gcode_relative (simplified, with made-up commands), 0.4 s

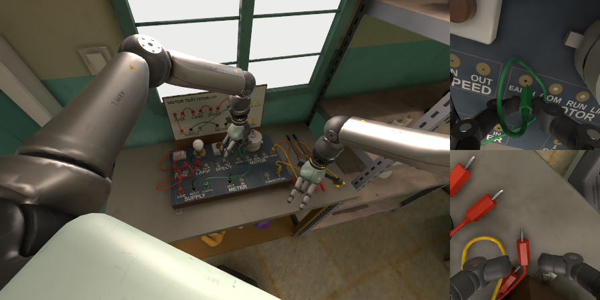R 574 -133 30, -6 1 -100, -98 20 7, 23, tips 0 -21 129, 23 103 129, 0 19 131, -23 103 129. L 600 156 93, -14 -10 -98, 73 -68 -3, 5, tips 0 13 144, 23 -78 145, 0 -10 147, -23 -79 144. Base. Head 22 50. Camera 128 29 684, 59 24 -77, 38 -93 0

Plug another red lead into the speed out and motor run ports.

T1 G91 G1 X-5.5 Y1.8 Z-13.9 A0.0 B0.0 C-0.5 S23.5
T2 G91 G1 X-2.2 Y0.1 Z-7.3 A0.2 B0.7 C0.0 S0.0
